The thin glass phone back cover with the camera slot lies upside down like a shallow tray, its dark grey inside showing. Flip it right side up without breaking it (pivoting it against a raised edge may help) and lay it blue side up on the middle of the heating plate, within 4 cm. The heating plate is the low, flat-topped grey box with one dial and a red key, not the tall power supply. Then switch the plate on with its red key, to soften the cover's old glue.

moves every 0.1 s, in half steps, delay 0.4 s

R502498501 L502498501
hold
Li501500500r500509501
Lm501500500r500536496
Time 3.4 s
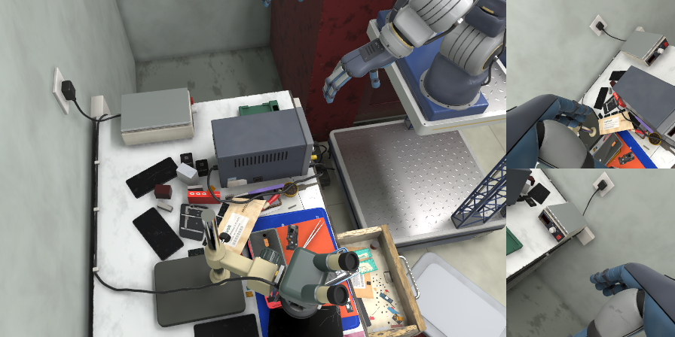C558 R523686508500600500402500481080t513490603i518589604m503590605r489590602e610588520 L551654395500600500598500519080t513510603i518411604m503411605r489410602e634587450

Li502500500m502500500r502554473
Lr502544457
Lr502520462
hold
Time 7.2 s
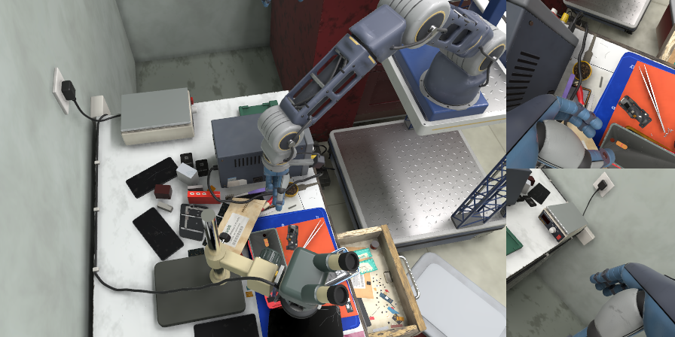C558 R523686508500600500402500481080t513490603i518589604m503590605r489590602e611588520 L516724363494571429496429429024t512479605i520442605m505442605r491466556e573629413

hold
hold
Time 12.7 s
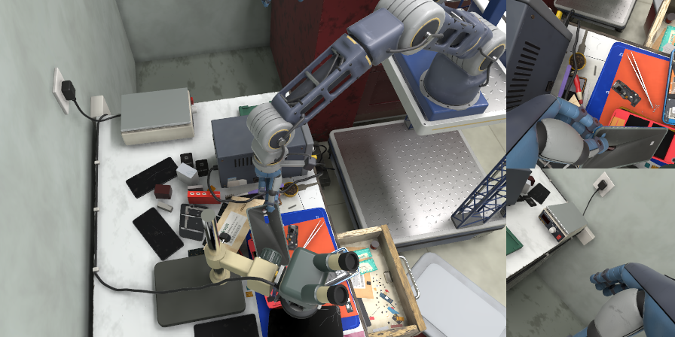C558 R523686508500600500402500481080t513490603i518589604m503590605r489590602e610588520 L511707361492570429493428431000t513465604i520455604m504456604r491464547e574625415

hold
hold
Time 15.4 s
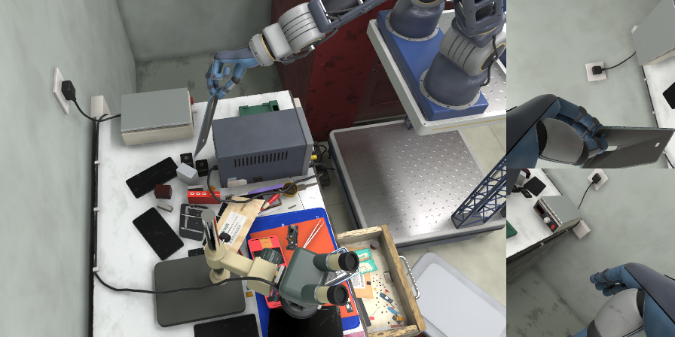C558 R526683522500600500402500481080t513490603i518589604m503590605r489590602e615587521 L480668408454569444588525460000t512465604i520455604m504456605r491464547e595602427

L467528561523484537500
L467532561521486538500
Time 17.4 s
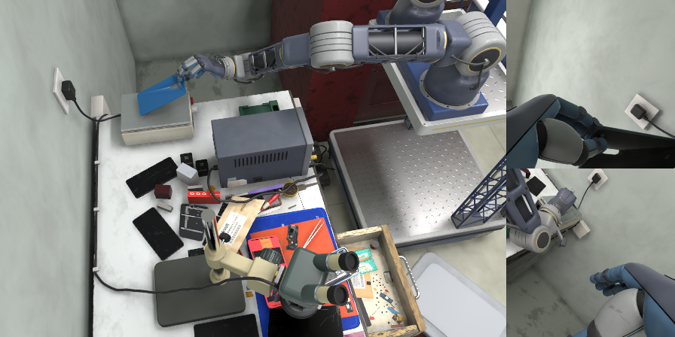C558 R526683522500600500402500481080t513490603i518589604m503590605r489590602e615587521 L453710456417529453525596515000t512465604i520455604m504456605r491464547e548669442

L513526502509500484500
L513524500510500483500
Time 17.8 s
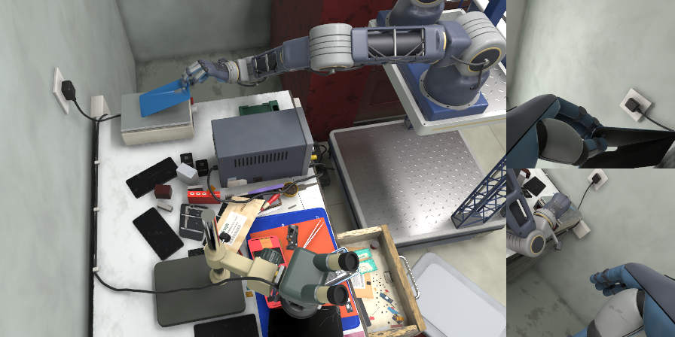C558 R526683521500600500402500481080t513490603i518589604m503590605r489590602e615587521 L456715456418534454529594517000t512465604i520455604m504456605r491464547e548669441

L506510502506500489500
hold
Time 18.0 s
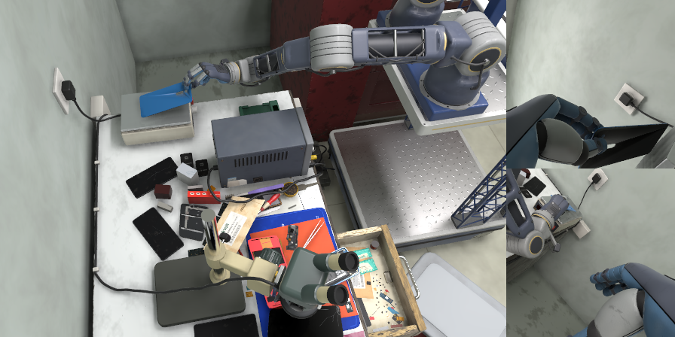C558 R526683521500600500402500481080t513490603i518589604m503590605r489590602e615587521 L457719457420541455535591520000t512465604i520455604m504456605r491464547e548669439

hold
hold
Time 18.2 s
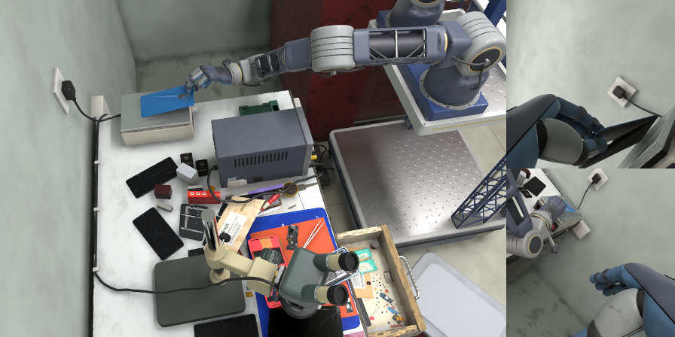C558 R526683521500600500402500481080t513490603i518589604m503590605r489590602e615587521 L458721457423547457541588523000t512465604i520455604m504456605r491464547e549668438

hold
hold
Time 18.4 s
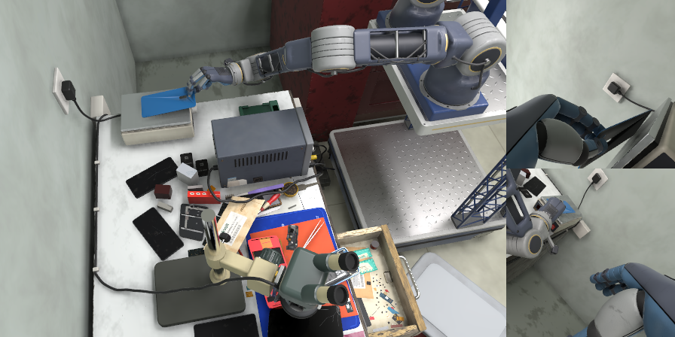C558 R526683521500600500402500481080t513490603i518589604m503590605r489590602e615587521 L458723457425550457544586525000t512465604i520455604m504455605r491464547e549668438

R504496501 Lt501487495i499503499m500506497
hold
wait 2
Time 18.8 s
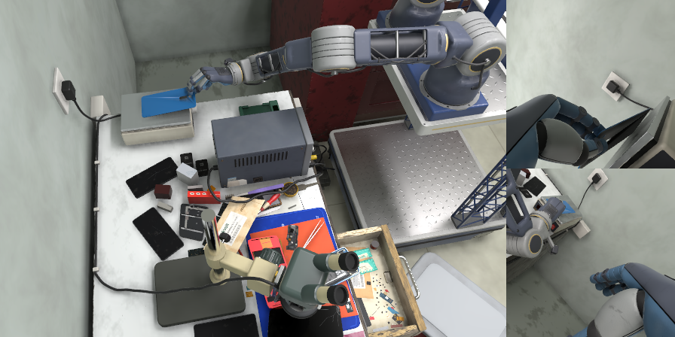C558 R526683521500600500402500481080t513490603i518589604m503590605r489590602e615587521 L458722457425550457544586525000t512465604i520455604m504455605r491464547e549668438

L503504500501500498500
L501510498502500497500
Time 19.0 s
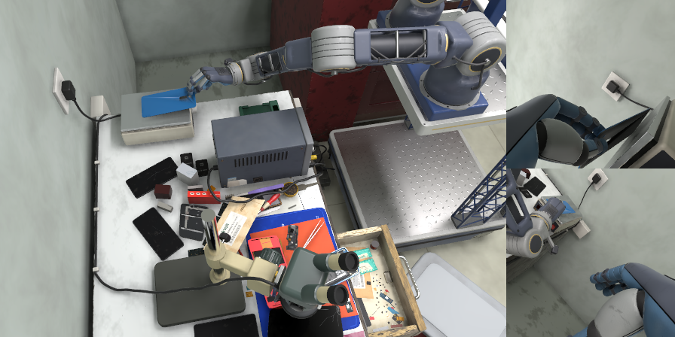C558 R527683522500600500402500481080t513490603i518589604m503590605r489590602e616587521 L458722457425550457544586525000t512466604i519455604m504456605r491464547e549668438

L501516498504500495500
L501518498505500494500
L501516498
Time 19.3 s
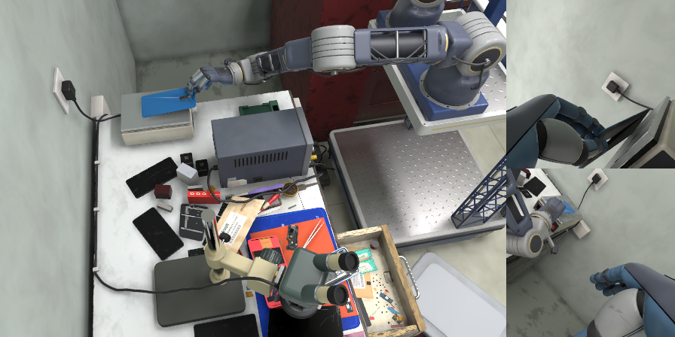C558 R527683522500600500402500481080t513490603i518589604m503590605r489590602e616587521 L458723457425551457544586525000t512466604i519455604m504456605r491464547e549668438

L501514498
L502510501
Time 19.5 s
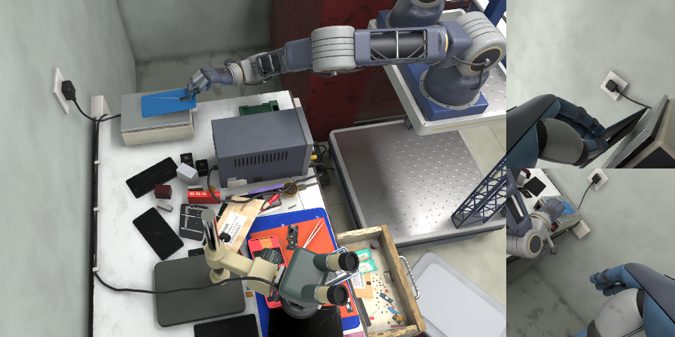C558 R527683522500600500402500481080t513490603i518589604m503590605r489590602e616587521 L458725457426552458545585526000t512466604i519455604m504455605r491464547e549669438

L502506501
hold
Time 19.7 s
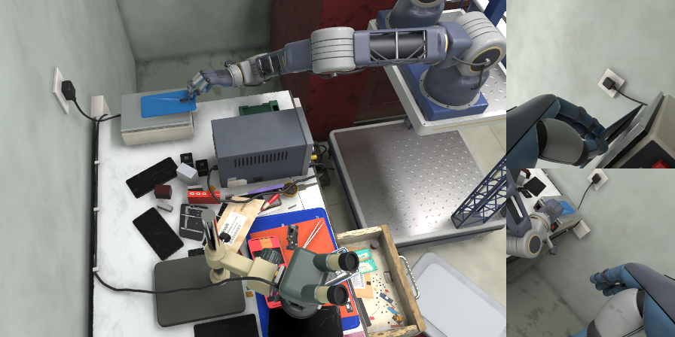C558 R527683522500600500402500481080t513490603i518589604m503590605r489590602e616587521 L458726456426554459546584527000t512467604i519455604m504455605r491464547e549669438

hold
hold
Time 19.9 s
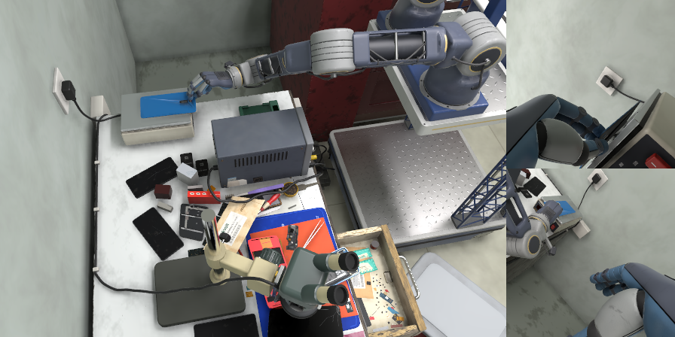C558 R526683522500600500402500481080t513490603i518589604m503590605r489590602e616587521 L458728456426554459546584527000t512467604i519455604m504454605r491464547e548670438

L501502498t500492498i500501500m500504499
L501504498t500501500i500501500m500501500
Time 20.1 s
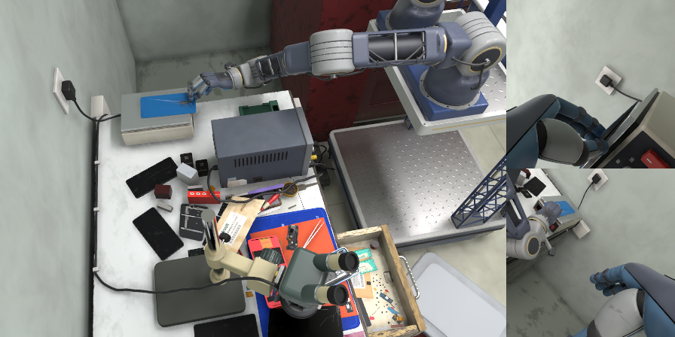C558 R526683522500600500402500481080t513490603i518589604m503590605r489590602e616587521 L458728456426554459546584527000t512467604i519455604m504454605r491464547e548671438

L503502500t500502500i500498500m500498500
L503498502501500498500t500503500i500495500m500495500
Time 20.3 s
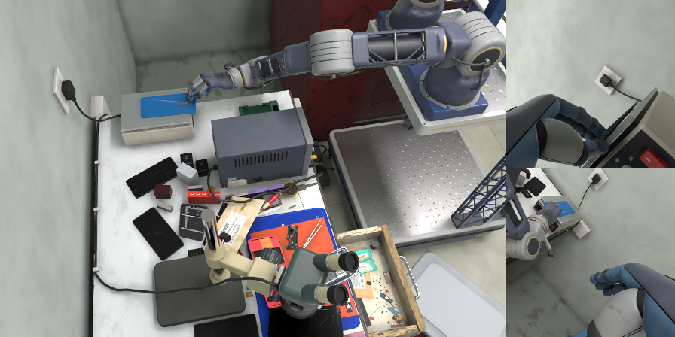C558 R526683522500600500402500481080t513490603i518589604m503590605r489590602e616587521 L458728456426554459546584527000t512467604i519455604m504454605r491464547e548671438

Lt501510499i501488500m500489500r500501502
L503496500t501513499i500485500m500487500r500501504
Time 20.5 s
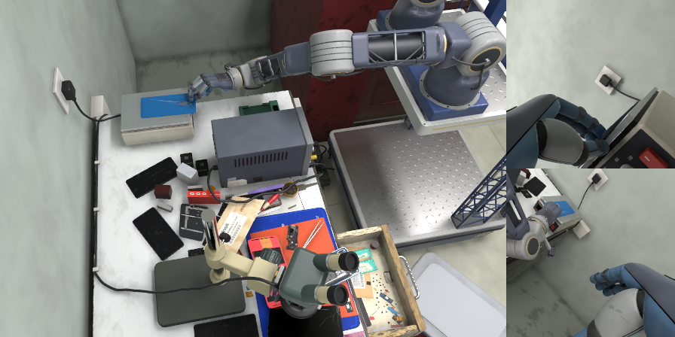C558 R526683522500600500402500481080t513490603i518589604m503590605r489590602e616587521 L458729456427554459547584527002t511469605i519455605m505454605r491464547e548671438

L503494500t501510500i500490501r500501505
L506492499m501495500r500501505
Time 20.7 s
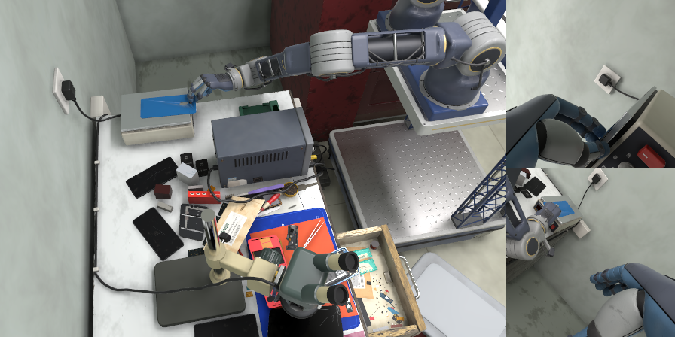C558 R526683522500600500402500481080t513490603i518589604m503590605r489590602e616587521 L458729457427554459547584527007t511471605i519452604m505451605r491464547e548671438

L507492500r500501504
L508494499r500501504
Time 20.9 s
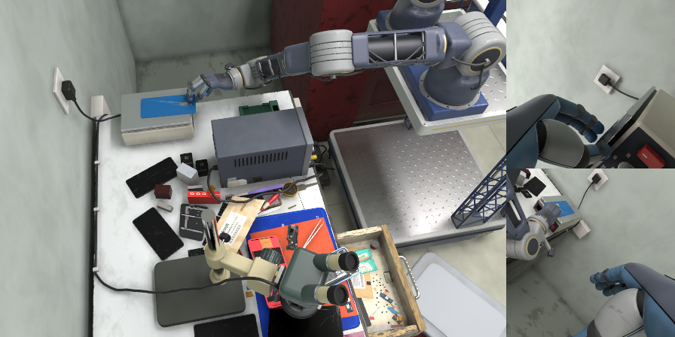C558 R526683522500600500402500481080t513490603i518589604m503590605r489590602e616587521 L458729456427554459547584527020t512477604i520444605m505444605r491465548e548671438

L512492494
L515488486e504492481
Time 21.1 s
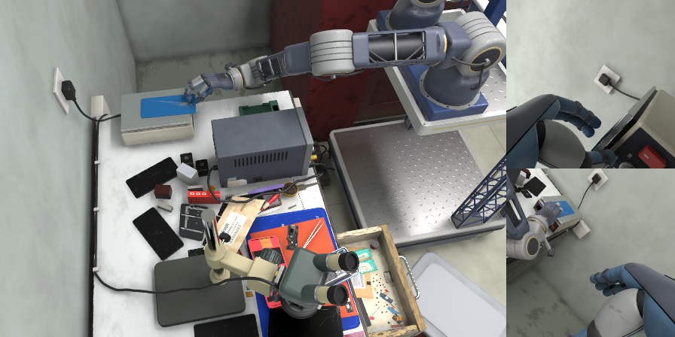C558 R526683522500600500402500481080t513490603i518589604m503590605r489590602e616587521 L459728456427555459547584527030t512482605i520439605m505439605r491465552e548670438

L513484480
L507484478
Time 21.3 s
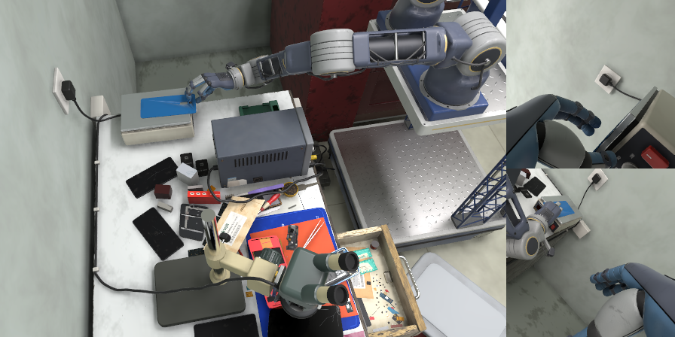C558 R526683522500600500402500481080t513490603i518589604m503590605r489590602e616587521 L460728456427555459547584527030t512482605i520439605m505439605r491466554e549670438

L497486480
L487490488
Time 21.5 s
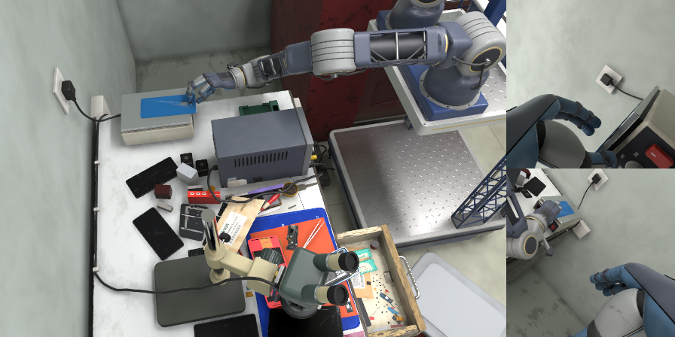C558 R526683522500600500402500481080t513490603i518589604m503590605r489590602e616587521 L461727454427555459547584527030t512482605i520439605m506439605r491466555e549669436

L479494492
L476498495
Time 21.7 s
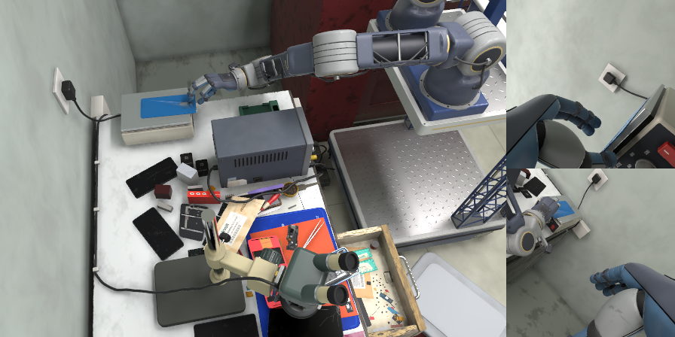C558 R527683522500600500402500481080t513490603i518589604m503590605r489590602e615587521 L461725452427555459547584527030t512482605i520439605m506439605r491466556e550667433

L481498496
L488498499
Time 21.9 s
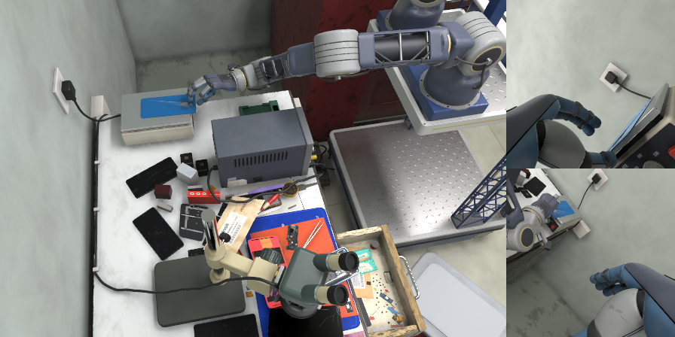C558 R527683522500600500402500481080t513490603i518589604m503590605r489590602e615587521 L459725451427554459547584527030t512482605i520439605m506439605r491466556e550666433

L496498499
hold
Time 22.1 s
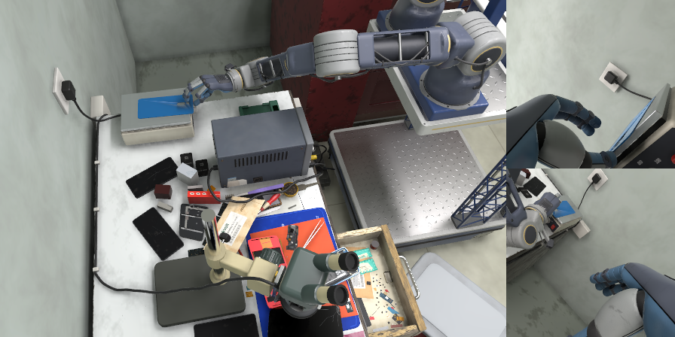C558 R526683522500600500402500481080t513490603i518589604m503590605r489590602e615587521 L457725450427554459547584527030t512482605i520439605m506439605r491466556e550667434

hold
L512496501t500505500i500495500m500495500
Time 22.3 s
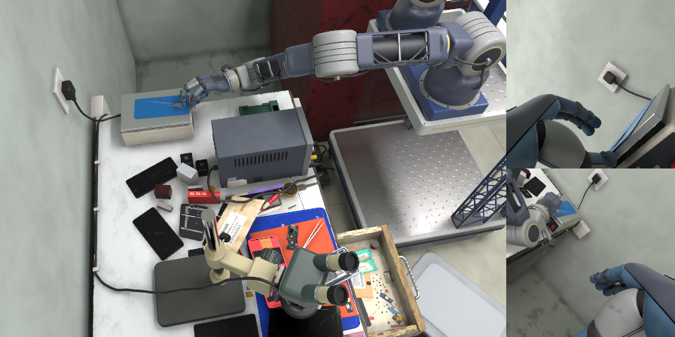C558 R526683522500600500402500481080t513490603i518589604m503590605r489590602e615587521 L456725450427555459547584527030t512482605i520439605m506439605r491466556e549668434

L522494507t500519499i500483500m500483500
L529496514500502500500i500483500m500483500
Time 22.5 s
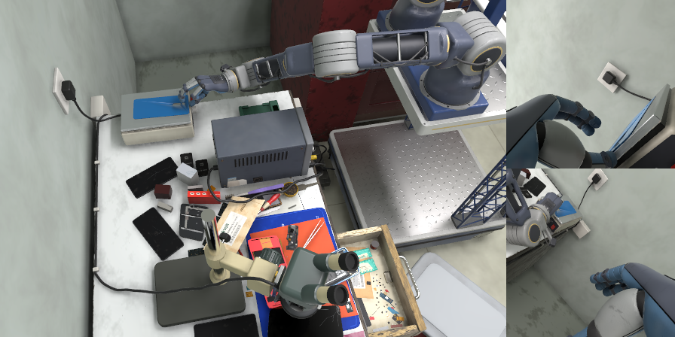C558 R526683522500600500402500481080t513490603i518589604m503590605r489590602e615587521 L456725450427555459547584527030t512482605i520439605m506439605r491466556e549668434

L528500523500504500500t500512500
L518508533500510500500t500504500
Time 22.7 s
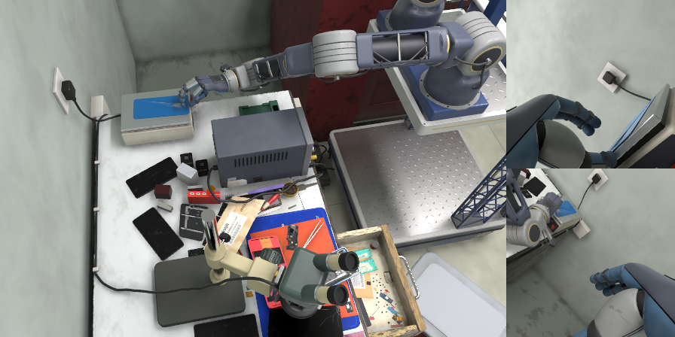C558 R526683522500600500402500481080t513490603i518589604m503590605r489590602e615587521 L456725450427555459547584527032t512483605i520439606m506438605r491466556e549668434

L505516544500514500500
L498520543500514500500e495520514
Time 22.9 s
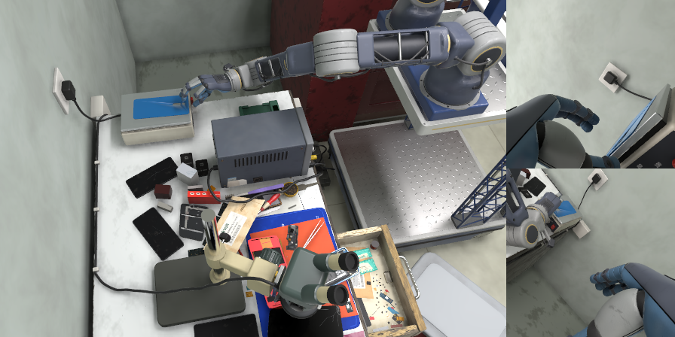C558 R526683522500600500402500481080t513490603i518589604m503590605r489590602e615587521 L459724452427555459548584527058t512496605i520426606m506426605r491466556e550666434

L493518537500512500500e495522514
L483514522e496522512
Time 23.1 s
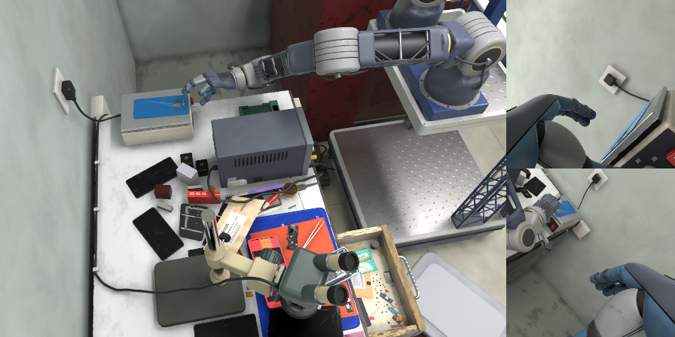C558 R527683522500600500402500481080t513490603i518589604m503590605r489590602e615587521 L461726456425555463549584525066t512500605i520422606m506421605r491466556e550666434

L477514508500504500500
L477512498
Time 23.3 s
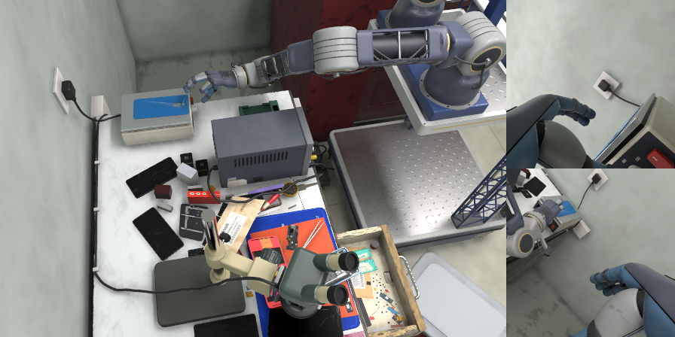C558 R526683522500600500402500481080t513490603i518589604m503590605r489590602e615587521 L461728461423555466550584522066t512500605i520422606m506421605r491466556e549668436

L481508496
L482502497
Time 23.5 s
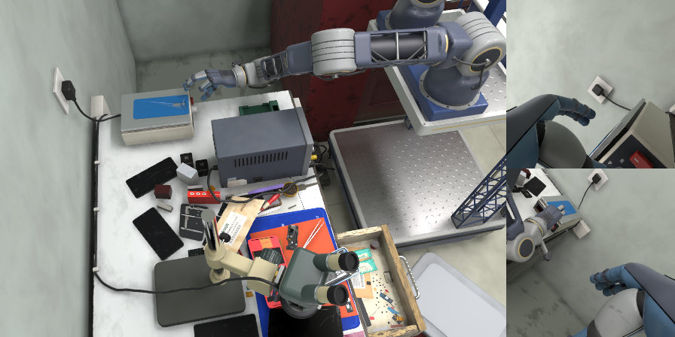C558 R526683522500600500402500481080t513490603i518589604m503590605r489590602e616587521 L458730463423555468550584521066t512500605i520422606m506421605r491466556e549670437

L484498498
L490498497
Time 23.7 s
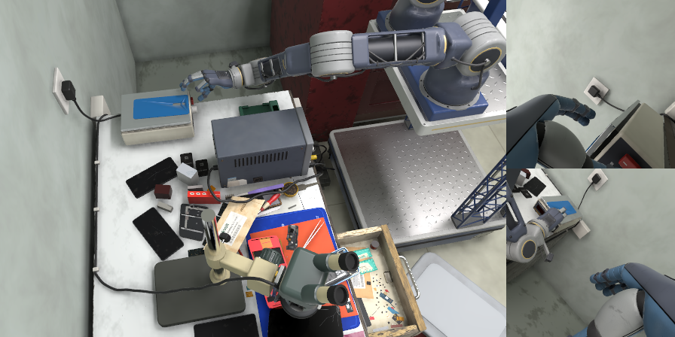C558 R526683522500600500402500481080t513490603i518589604m503590605r489590602e616587521 L456731462423555468551584521066t512500605i520422606m506421605r491466556e548672438

L494498498
Lt501498500
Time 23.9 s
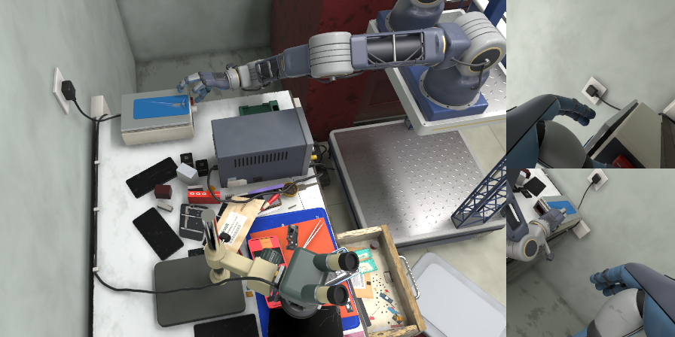C558 R526683522500600500402500481080t513490603i518589604m503590605r489590602e616587521 L454732462423555468551584521066t512500605i520422606m506421605r491466556e548673439

L498498499
Lt502497500
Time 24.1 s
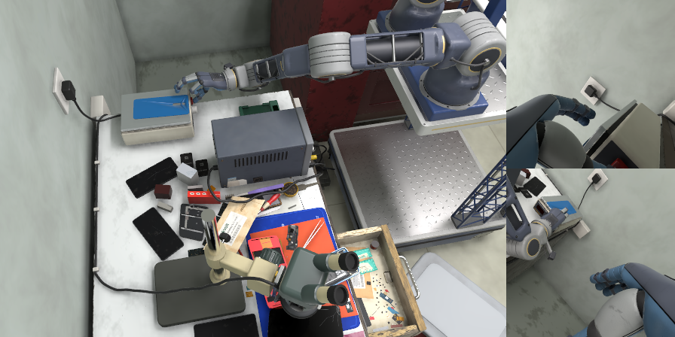C558 R527683522500600500402500481080t513490603i518589604m503590605r489590602e616587521 L453732462423555469551584521067t512501604i520422606m506421605r491466556e548674439

hold
L501498498
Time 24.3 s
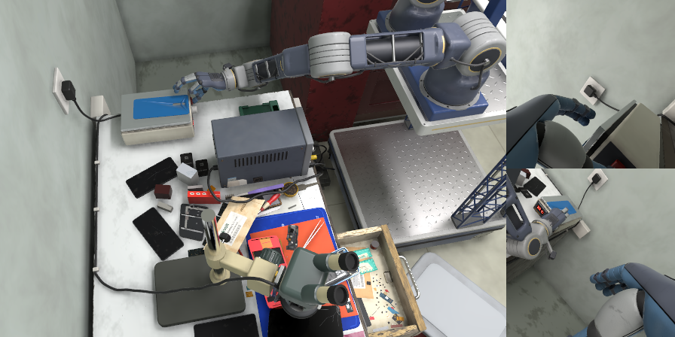C558 R527683522500600500402500481080t513490603i518589604m503590605r489590602e616587521 L452732462423555469551583521068t511502604i520422606m506421605r491466556e548674440

L507496500499500502500t503497501
L519494502t503497501
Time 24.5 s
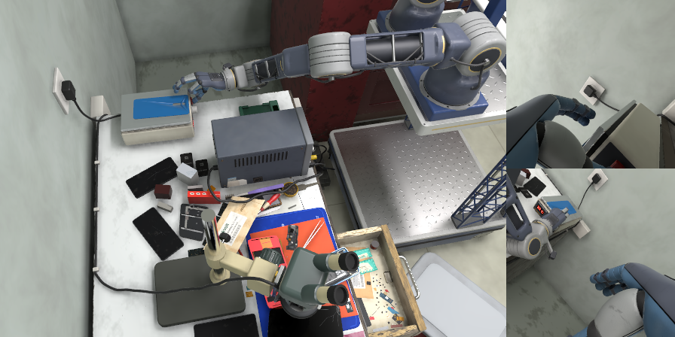C558 R527683522500600500402500481080t513490603i518589604m503590605r489590602e616587521 L452732462423555469551583521068t511502604i520422606m506421605r491466556e548674440

L532490504t503496501
L545484506501500498500t501498501
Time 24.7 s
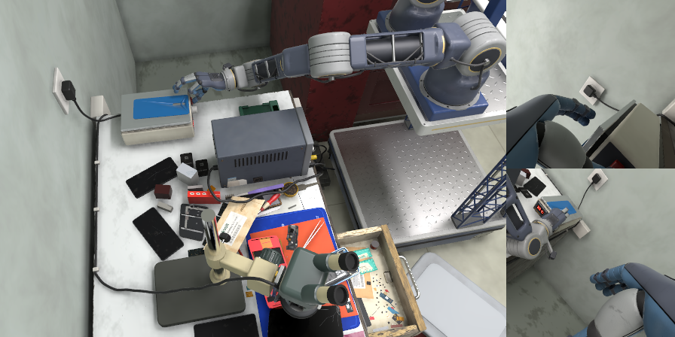C558 R526683522500600500402500481080t513490603i518589604m503590605r489590602e616587521 L452732462423555469551583521067t512501604i520422606m506421605r491466556e548674440

L556470509502500494500t499501500
L558456509504500491500
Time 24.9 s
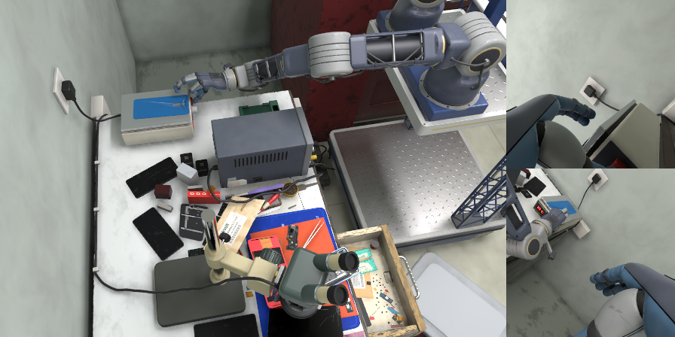C558 R526683522500600500402500481080t513490603i518589604m503590605r489590602e616587521 L454731462423555468551584520066t513500604i520422606m506421605r491466556e548673439

L556446509505500486500e518434469
L550444507506498485500
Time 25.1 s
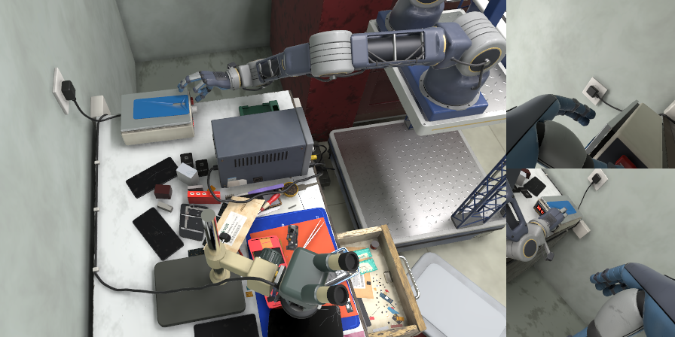C558 R526683522500600500402500481080t513490603i518589604m503590605r489590602e616587521 L460730463423556469552583521064t514498605i520422606m506421605r491466556e549670438

L538454506505498486500
L525470506504500491500
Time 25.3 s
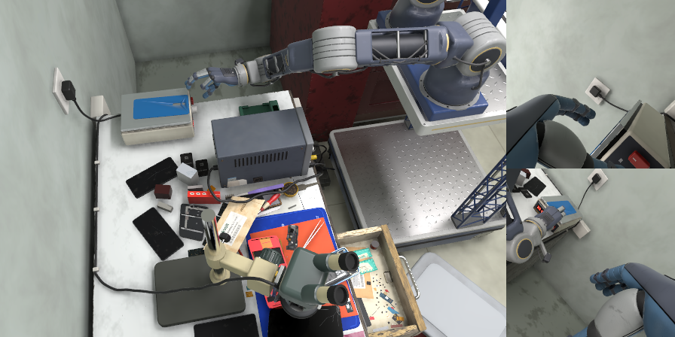C558 R526683522500600500402500481080t513490603i518589604m503590605r489590602e616587521 L466725464425559470555581522065t513499605i520422606m506421605r491466556e550663435

L513486502
hold
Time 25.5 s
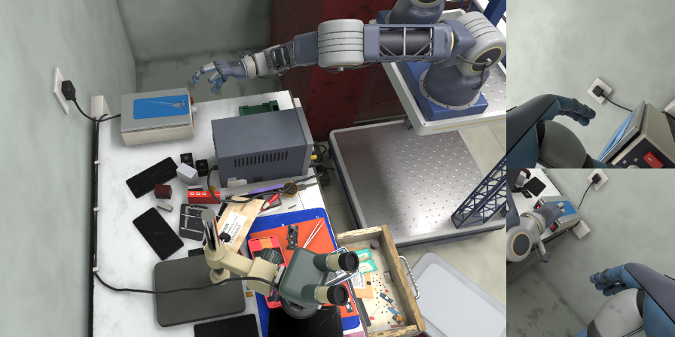C558 R527683522500600500402500481080t513490603i518589604m503590605r489590602e616587521 L471719465429564471559577524066t513500605i520422606m506421605r491466556e552656432

L502498501
hold
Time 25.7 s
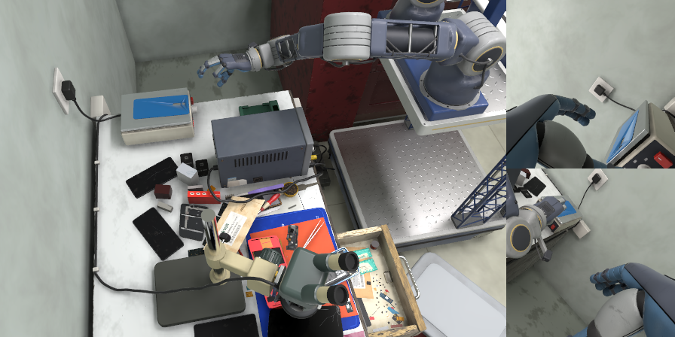C558 R527683522500600500402500481080t513490603i518589604m503590605r489590602e616587521 L473717465431566472561575525066t513500605i520422606m506421605r491466556e553652431

hold
L503498500
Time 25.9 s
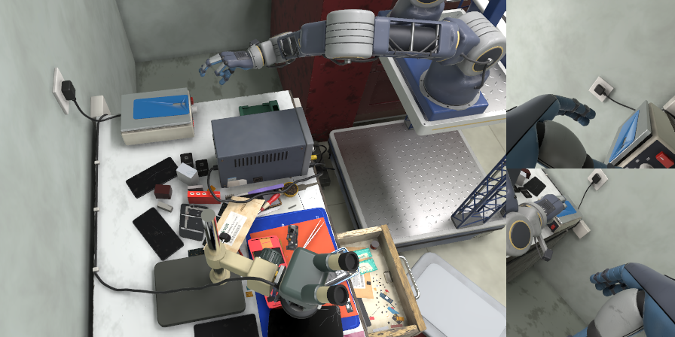C558 R527683522500600500402500481080t513490603i518589604m503590605r489590602e616587521 L474717465431567472562575525066t513500605i520422606m506421605r491466556e554651430

hold
hold
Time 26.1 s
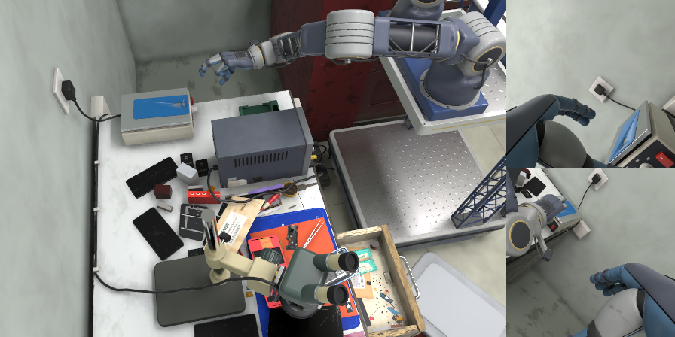C558 R526683522500600500402500481080t513490603i518589604m503590605r489590602e616587521 L473717465431567472562575525066t513500605i520422606m506421605r491466556e554651430

hold
hold
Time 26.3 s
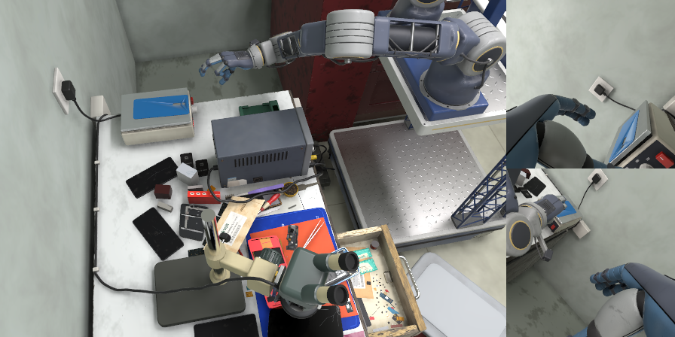C558 R526683522500600500402500481080t513490603i518589604m503590605r489590602e616587521 L474717465431567472562575525066t513500605i520422606m506421605r491466556e554651430

hold
hold
